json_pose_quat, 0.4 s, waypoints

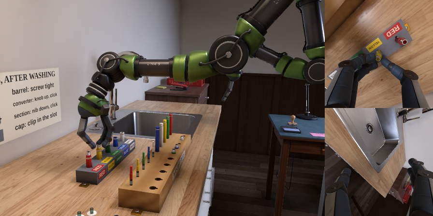R 393 -338 201, 67 -27 -70, 64 -26 72, 126, tips 0 -75 146, 12 74 147, -12 74 147. L 675 302 85, -8 -1 -100, 64 77 -6, 9, tips 0 14 145, 12 -17 146, -12 -8 145. Base. Camera 260 1032 365, 27 -94 -20, -96 -28 2
{"right": {"position": [0.393, -0.338, 0.201], "rotation": [0.322, 0.765, 0.513, 0.219], "gripper": 0.126, "thumb": [0.000, -0.075, 0.146], "index": [0.012, 0.074, 0.147], "middle": [-0.012, 0.074, 0.147]}, "left": {"position": [0.675, 0.302, 0.085], "rotation": [0.035, -0.339, -0.940, 0.018], "gripper": 0.009, "thumb": [0.000, 0.014, 0.145], "index": [0.012, -0.017, 0.146], "middle": [-0.012, -0.008, 0.145]}, "base": [0.000, 0.000, 0.000]}

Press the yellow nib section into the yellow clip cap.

{"left": {"position": [0.664, 0.295, 0.102], "rotation": [0.011, -0.339, -0.941, 0.004], "gripper": 0.022, "thumb": [0.000, 0.020, 0.146], "index": [0.012, -0.019, 0.146], "middle": [-0.012, -0.019, 0.147]}}
